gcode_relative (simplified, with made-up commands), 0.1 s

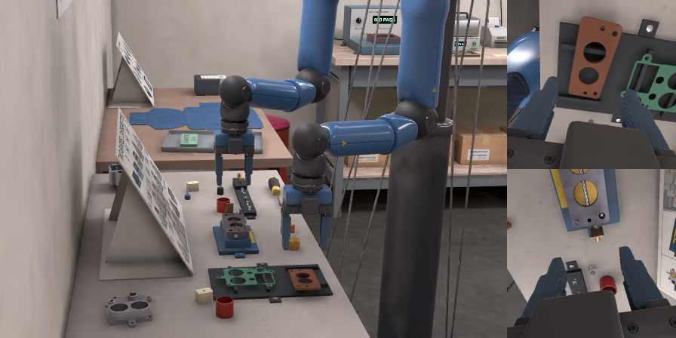R 387 -72 132, 0 0 -100, 95 -31 0, 61. L 379 282 98, 1 0 -100, 95 -32 1, 71. Base. Camera 1160 1648 746, -41 -86 -30, -90 43 2

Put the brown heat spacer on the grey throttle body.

T2 G91 G1 X-1.5 Y1.4 Z-1.0 A0.0 B0.2 C0.3 S71.0
